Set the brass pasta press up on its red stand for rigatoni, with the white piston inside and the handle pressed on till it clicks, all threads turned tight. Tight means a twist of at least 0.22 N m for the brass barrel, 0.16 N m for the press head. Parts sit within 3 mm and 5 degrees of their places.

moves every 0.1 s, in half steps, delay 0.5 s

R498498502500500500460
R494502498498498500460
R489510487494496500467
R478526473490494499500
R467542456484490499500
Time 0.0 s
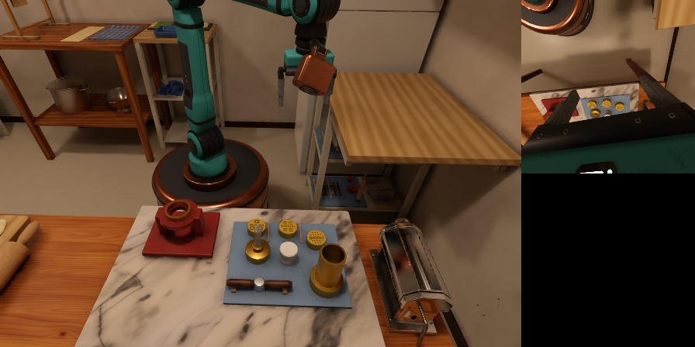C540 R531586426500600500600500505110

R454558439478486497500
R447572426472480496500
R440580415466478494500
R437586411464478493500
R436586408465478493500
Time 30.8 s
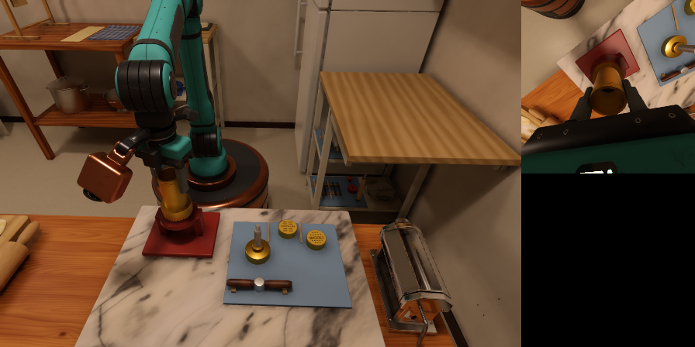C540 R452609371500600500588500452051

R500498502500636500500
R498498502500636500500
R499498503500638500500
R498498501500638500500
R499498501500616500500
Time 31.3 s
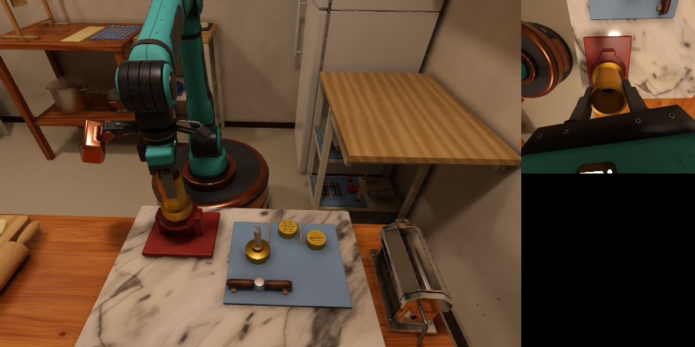C540 R452609371500600500505500400051

R499498502500574500500
hold
hold
hold
hold
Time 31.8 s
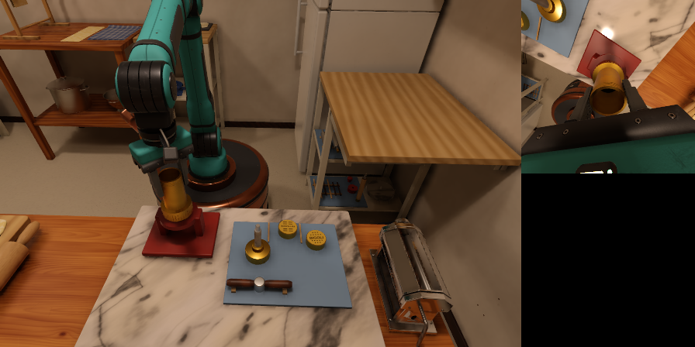C540 R452609371500600500417500444051

R499498502500498500514
R499502502500488500500
R499502502500450500500
R501500502500408500500
R501498503500378500500
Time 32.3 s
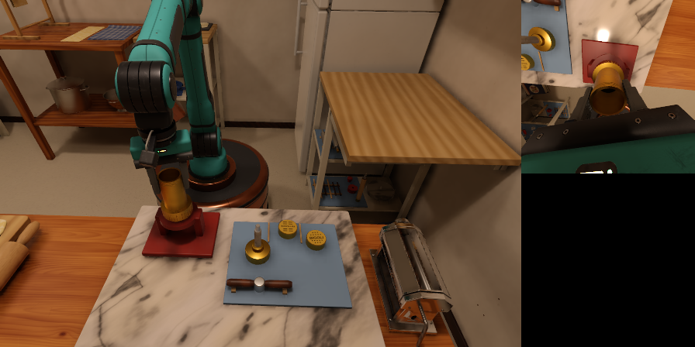C540 R452609371500600500404500473050

R501498503500366500500
R500498503500364500500
R500498503500364500500
R499496503500364500500
R499496502498364501500
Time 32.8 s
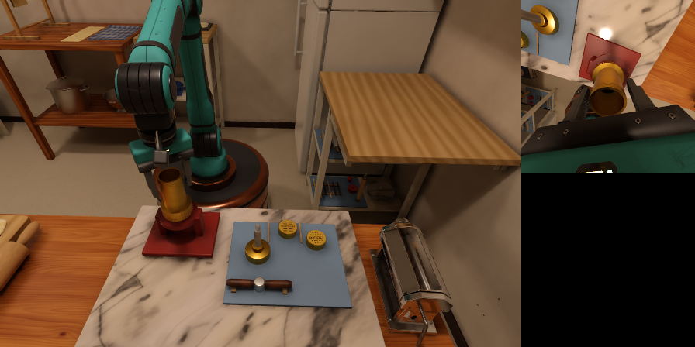C540 R452610371500600500418500443064

R500496502498362500500
R500498502498362500500
R499498502500362500500
R499498502500364500500
R500496503500364500500
